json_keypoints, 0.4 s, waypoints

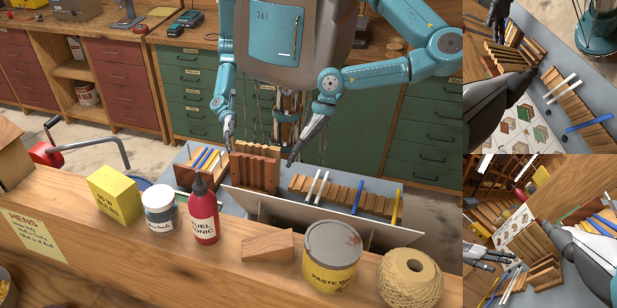R 332 49 105, -4 99 -12, 100 4 -1, 28, tips 55 104 74, 27 143 97, 4 150 106. L 330 304 143, 13 59 -79, -42 76 50, 30, tips 56 -104 74, 26 -143 97, 4 -154 102. Base. Camera 1099 591 835, -59 -49 -64, -59 80 -6
{"right": {"points": [337.6, -70.2, 119.1, 308.6, 47.9, 105.5, 356.2, 49.9, 105.0], "thumb": [55.2, 103.8, 74.1], "index": [26.7, 143.0, 97.1], "middle": [4.3, 149.9, 106.5]}, "left": {"points": [315.2, 232.8, 238.0, 319.9, 323.0, 155.2, 340.5, 285.4, 130.3], "thumb": [55.6, -103.6, 74.5], "index": [26.4, -142.9, 97.2], "middle": [4.3, -153.5, 101.9]}, "base": [0.0, 0.0, 0.000]}

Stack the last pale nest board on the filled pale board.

{"right": {"points": [335.5, -59.2, 103.1, 306.5, 58.9, 89.5, 354.2, 60.9, 89.1], "thumb": [55.3, 103.8, 74.0], "index": [26.7, 143.5, 96.2], "middle": [4.3, 153.1, 102.2]}, "left": {"points": [318.3, 221.8, 222.7, 322.9, 311.3, 139.2, 343.3, 273.3, 114.4], "thumb": [56.2, -104.4, 73.9], "index": [26.4, -143.0, 97.2], "middle": [4.0, -153.2, 101.9]}, "base": [-0.5, 0.3, 0.000]}
